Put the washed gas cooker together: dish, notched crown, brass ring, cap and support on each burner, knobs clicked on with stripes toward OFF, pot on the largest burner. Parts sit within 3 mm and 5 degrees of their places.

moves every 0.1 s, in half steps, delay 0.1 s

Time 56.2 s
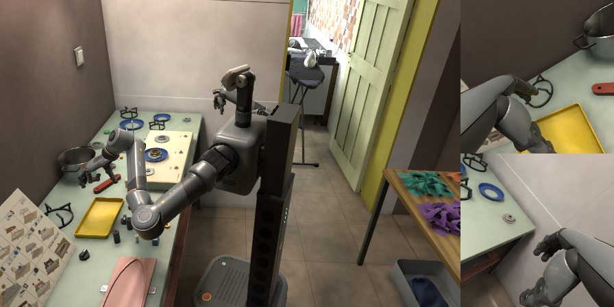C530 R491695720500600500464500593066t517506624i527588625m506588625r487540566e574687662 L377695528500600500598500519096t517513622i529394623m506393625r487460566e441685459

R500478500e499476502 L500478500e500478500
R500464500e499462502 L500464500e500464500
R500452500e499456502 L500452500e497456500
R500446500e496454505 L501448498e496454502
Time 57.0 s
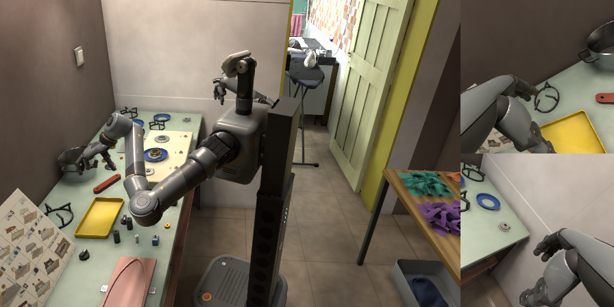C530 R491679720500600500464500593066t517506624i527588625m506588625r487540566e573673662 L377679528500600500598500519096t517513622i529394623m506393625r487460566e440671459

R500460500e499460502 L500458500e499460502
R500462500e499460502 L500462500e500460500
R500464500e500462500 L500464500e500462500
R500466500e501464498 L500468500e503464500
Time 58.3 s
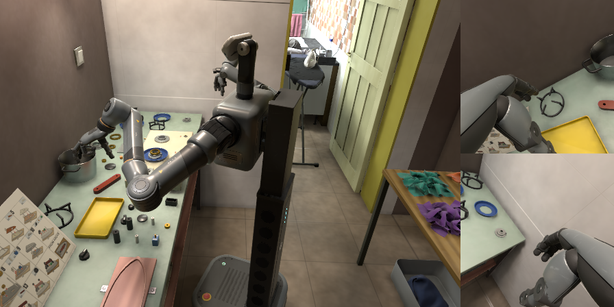C530 R491666720500600500464500593066t517506624i527588625m506588625r487540566e574658662 L377666528500600500598500519096t517513622i529394623m506393625r487460566e441656459

L500500500 B500500480
R502500501 B500500471
B500500463
R504500501500502500500 L500498503 B500500456
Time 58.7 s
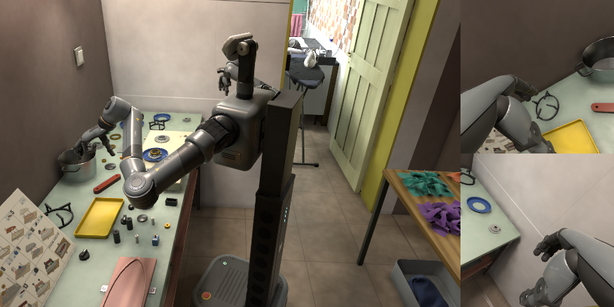C530 R500666721500600500468500595066t517506624i527588625m506588625r487540566e580658659 L376667535500600500599500514096t517513622i529394623m506393625r487460566e436656463

B500500451
B500500445
B500500439
L502500501 B500500433
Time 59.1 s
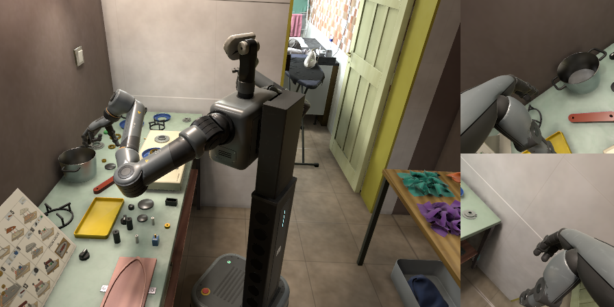C530 R525666724500600500483500599066t517506624i527588625m506588625r487540566e595658651 L375666558500600500600500500096t517513622i529394623m506393625r487460566e424656478

B500500428
R503500500 B500500424
B500500421
B500500419
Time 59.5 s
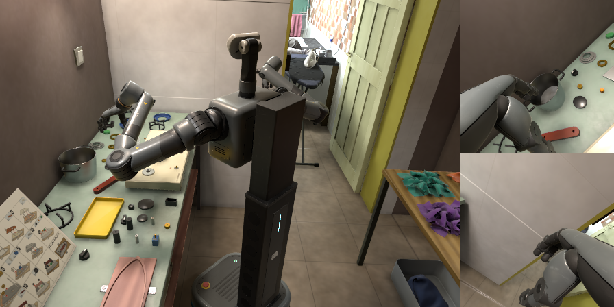C530 R562666721500600500505500600066t517506624i527588625m506588625r487540566e615658634 L381667591500600500598500478096t517513622i529394623m506393625r487460566e411656502

B500500417
B500500416
B500500415
B500500416
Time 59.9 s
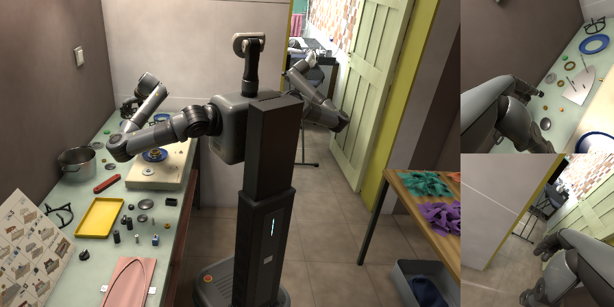C530 R603666707500600500529500596066t517506624i527588625m506588625r487540566e633658611 L395667626500600500589500455096t517513622i529394623m506393625r487460566e403656532

B500500418
B500500421
B500500424
B500500427
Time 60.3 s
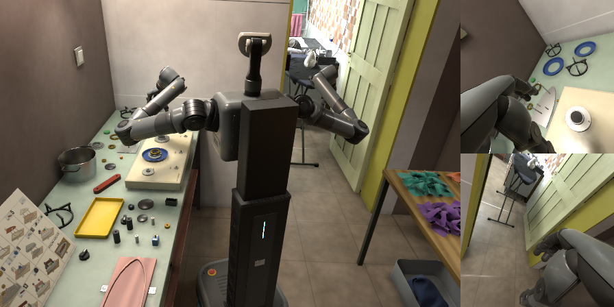C530 R639667684500600500552500586066t517506624i527588625m506588625r487540566e644659583 L418666656500600500576500435096t517513622i529394623m506393625r487460566e403656563

B500500432
B500500437
B500500443
R499498502 B500500449
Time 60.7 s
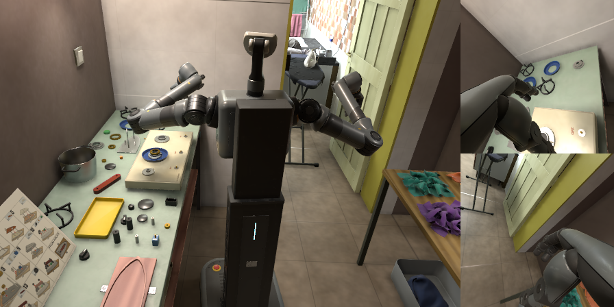C530 R665667658500600500568500573066t517506624i527588625m506588625r487540566e649659558 L442666677500600500560500420096t517513622i529394623m506393625r487460566e408656589

B500500456
L497500500 B500500463
R497500500 B500500471
L498500499 B500500479
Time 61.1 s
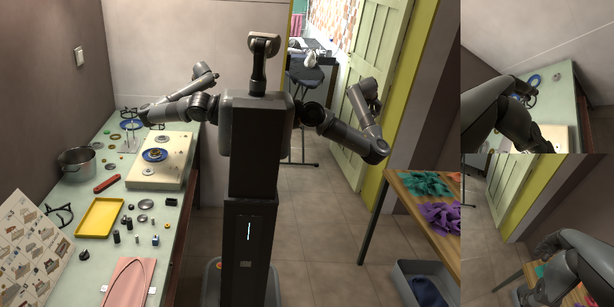C530 R679666638500600500578500563066t517506624i527588625m506588625r487540566e649658542 L461666688500600500549500413096t517513622i529394623m506393625r487460566e415656606

L498500499 B500500487
R497498503 L496500499 B501500494
B506500499
B516500501
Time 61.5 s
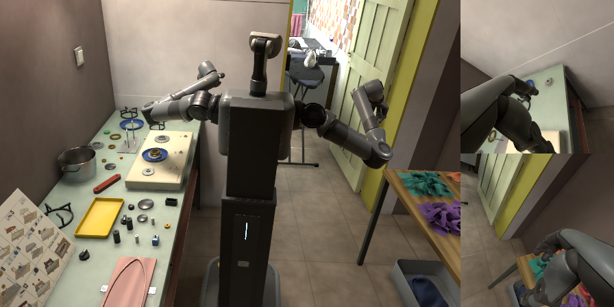C530 R682666632500600500581500559066t517506624i527588625m506588625r487540566e649658537 L467666690500600500545500411096t517513622i529394623m506393625r487460566e417656611

R502502504 B529500500
B541500500
B550500499
B557500499
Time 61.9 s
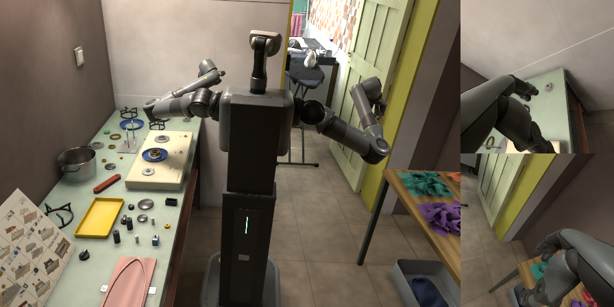C530 R683666642500600501580499559066t517506624i527588625m506588625r487540566e650658548 L467666701500600501545501411096t517513622i529394623m506393625r487460566e418656622

R499500502 B562500499
B564500499
B563500499
B559500499
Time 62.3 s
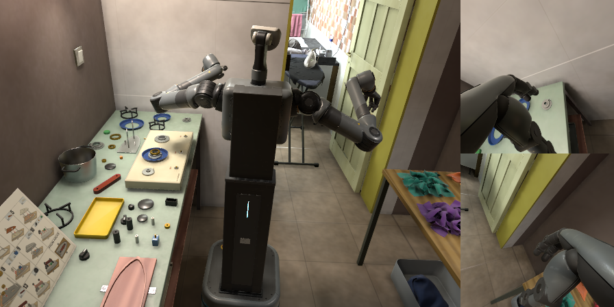C530 R686666669500600500581500559066t517506624i527588625m506588625r487540566e652658574 L470666728500600500545500410096t517513622i529394623m506393625r487460566e421656648

B553500499
B546500499
B535500500
B523500500
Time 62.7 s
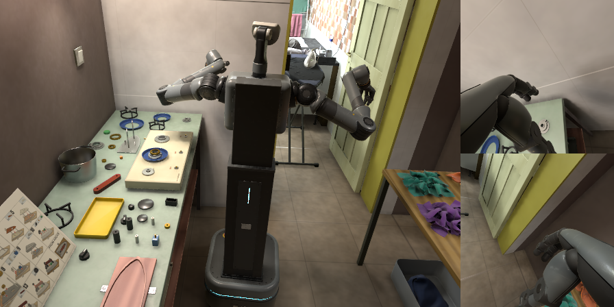C530 R688667693500600500581500559066t517506624i527588625m506588625r487540566e654658597 L473667752500600500544500410096t517513622i529394623m506393625r487460566e423656672

B511500501
B505500508
B507500524
R498498499500498500500 B514501543
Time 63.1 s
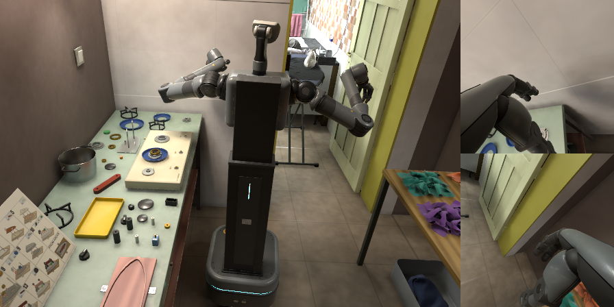C530 R689666700500600500580500559066t517506624i527588625m506588625r487540566e655658604 L473667758500600500545500411096t517513622i529394623m506393625r487460566e424656678

R497502510 L495504506 B520501557
R495502515 L494508510498498499500 B522501561
R496500507 L496504505 B520501556
B515501544
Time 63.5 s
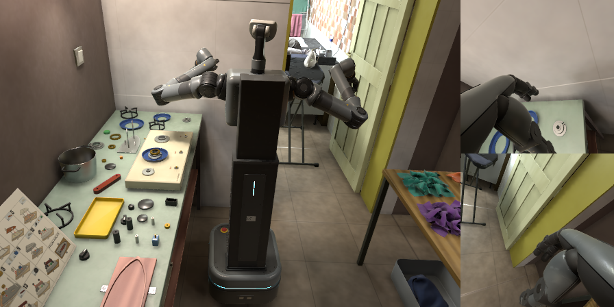C530 R674667730500600500570500571066t517506624i527588625m506588625r487540566e656658630 L452667755500600500558500419096t517513622i529394623m506393625r487460566e416656668

B509500526
R505498491 L505496494
R505500494
L504498501
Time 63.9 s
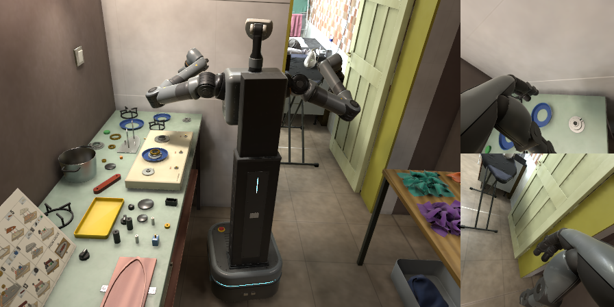C530 R663666747500600500563500578066t517506624i527588625m506588625r487540566e655658646 L440667751500600500566500425096t517513622i529394623m506393625r487460566e412656661

hold
hold
hold
L500500500500502500500
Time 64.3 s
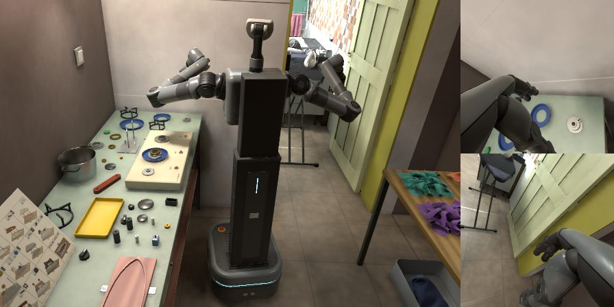C530 R664666745500600500564500577066t517506624i527588625m506588625r487540566e655658645 L441666751500600500565500424096t517513622i529394623m506393625r487460566e412656662

L501500498
hold
hold
L487506497500494500500t500495502i500504502m500505500
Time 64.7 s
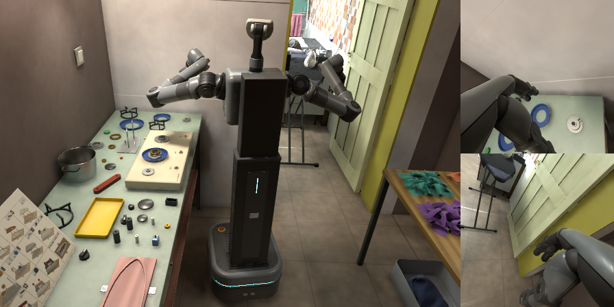C530 R664666745500600500563500577066t517506624i527588625m506588625r487540566e655658645 L441666751500600500565500424096t517513622i529394623m506393625r487460566e412656662

L474512494498488499500t500489502i499509501m500510500
L459520489497482497500t500488502i499510501m500511500e487482476
L448526484497476497500t500489500i499512500m500511500e482474466
L433532480497468497500t500490500i499511500m500512500e487486466
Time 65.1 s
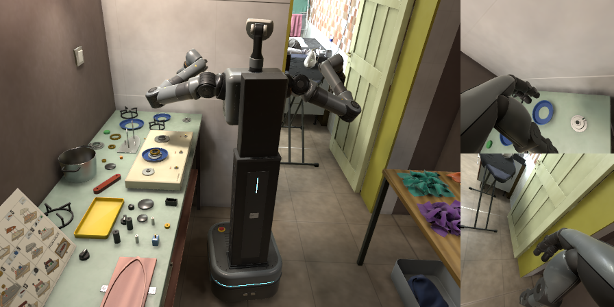C530 R664666746500600500563500577066t517506624i527588625m506588625r487540566e655658645 L436669750501600499571499429085t517503624i528403625m506401625r487460566e411655659

L426536479495464496500t500491500i499511500m500512500
L423536479497464495500t500489500i499511500m500512500
L422538478497464495500t500488500i499511500m500512500
R501500498 L422538478498464496500i499511500m500512500
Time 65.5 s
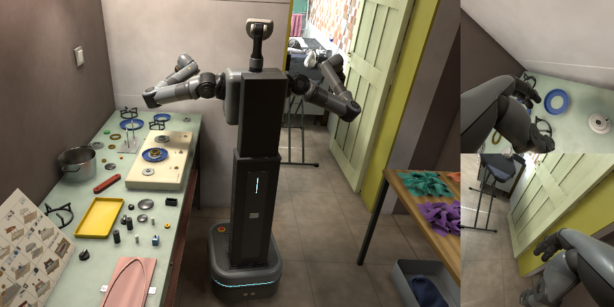C530 R664666746500600500563500577066t517506624i527588625m506588625r487540566e655658645 L421676745505600497586494449060t517492624i527416625m506415625r487460566e409654652

L424538478498464496500t500491500i499512500m500512500
L424538478498464496500t500491500i499512500m500512500
L423536479498464496500t500490500i499506500m500506500
L422538478498464496500t500497500m500501500e499502492
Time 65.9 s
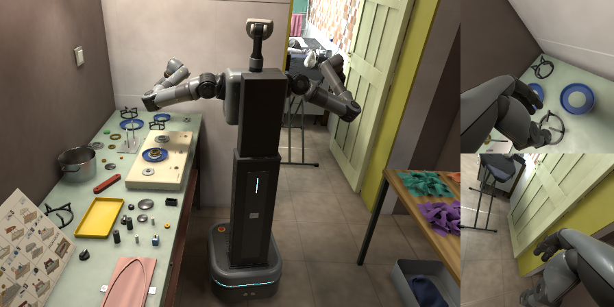C530 R664666745500600500563500577066t517506624i527588625m506588625r487540566e654658645 L404685741510599498596490474033t517480624i526430625m506430625r487460566e409656647

R499500502 L421538475498462496500t500496499i500504499m500504499
L423538476498462496500i500502500m500502500
L424538478500464494500t500497499m500502499
L424536478501464496500t500492498i500504499m500503499r500500499
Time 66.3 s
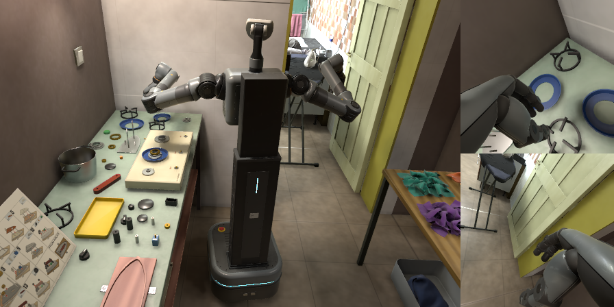C530 R664666746500600500563500577066t517506624i527588625m506588625r487540566e655658645 L387693736515599500599485502022t517474623i525435624m506435624r487460566e410658646

L424538478501464496500t500501501i500500499m500501500r500500501
L423536476501464496500t500497499i500502499m500503499r500500499
L423536476501464496500t500502501i500497501m500498501r500500501
L424538478503464497500e503500524
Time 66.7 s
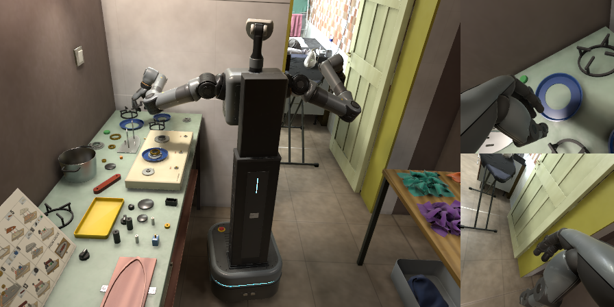C530 R664666746500600500563500577066t517506624i527588625m506588625r487540566e655658645 L370701731519598505594481529018t517471623i525437624m506437624r487460566e411660648

L424538478503464497500m500498501e504496529
L426536476503464497500e504496535
L427536477503464497500
L433534480501468498500
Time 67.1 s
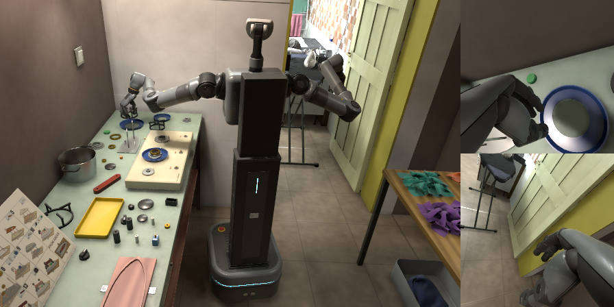C530 R664666746500600500563500577066t517506624i527588625m506588625r487540566e654658645 L354709727520597513582476553020t517472623i525435625m506435625r487460567e412660655

L442528485503472500500
L457520489503480500500
L472512492500488500500
L487504497500494500500
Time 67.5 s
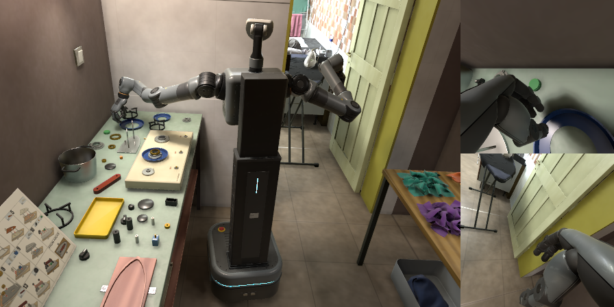C530 R664666746500600500563500577066t517506624i527588625m506588625r487540566e655658645 L341716723519596519568473568020t517472623i525435625m506435625r487460567e414658667

hold
hold
hold
hold
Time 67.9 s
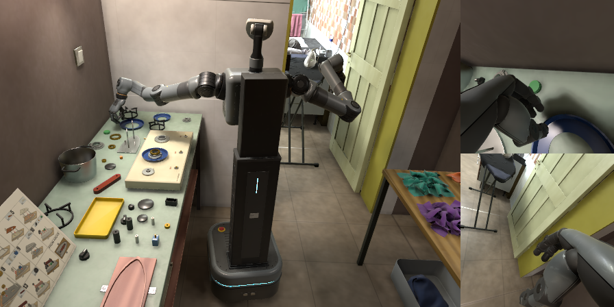C530 R664666746500600500563500577066t517506624i527588625m506588625r487540566e655658645 L339716723519596519566473570020t517472623i525435625m506435625r487460567e415656670

hold
L500498503
hold
hold
hold
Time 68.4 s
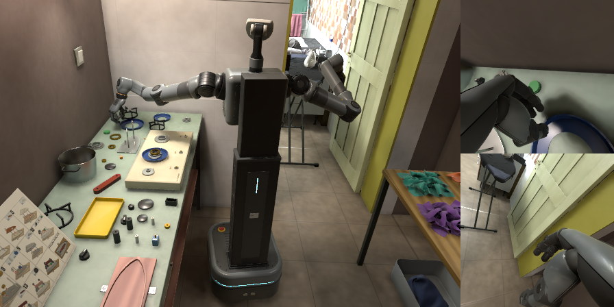C530 R664666746500600500563500577066t517506624i527588625m506588625r487540566e655658645 L339716723519596519566473570020t517472623i525435625m506435625r487460567e415656670

L504508498502500501500
L507516495
L507526495
L505532497
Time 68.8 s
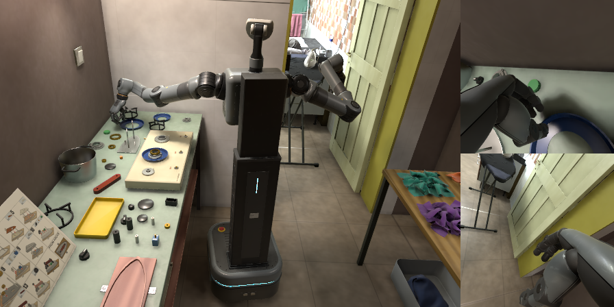C530 R664666746500600500563500577066t517506624i527588625m506588625r487540566e655658645 L340718723518596520566473570020t517472623i525435625m506435625r487460567e415658668

L503530497
L501524498502500501500
L503520500
L501522498
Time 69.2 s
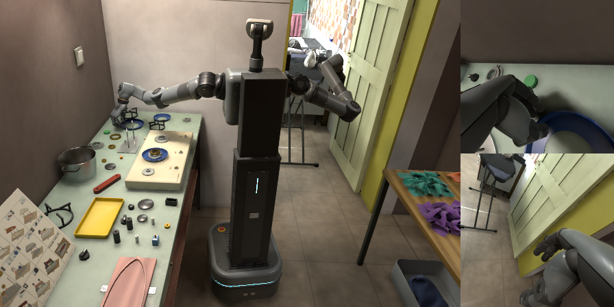C530 R664666746500600500563500577066t517506624i527588625m506588625r487540566e655658645 L341724722518596520566473570020t517472623i525435625m506435625r487460567e416660668

L500518500
L500514500
hold
Li500499500
